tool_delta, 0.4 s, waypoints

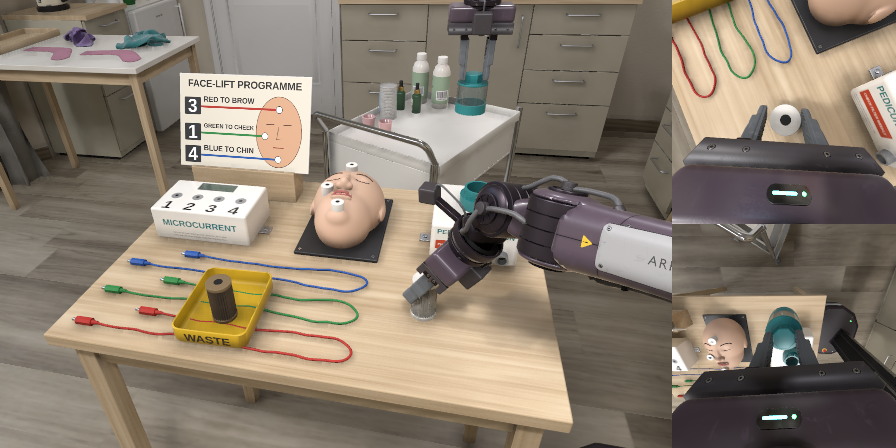R 252 276 931, 0 100 0, 99 0 -15, 31. L 115 493 577, -40 85 35, 66 0 75, 47. Base. Camera 551, -2 55 84, 100 4 0

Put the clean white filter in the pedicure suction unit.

R500500500500500500469 L500500500500501500481 B500500500
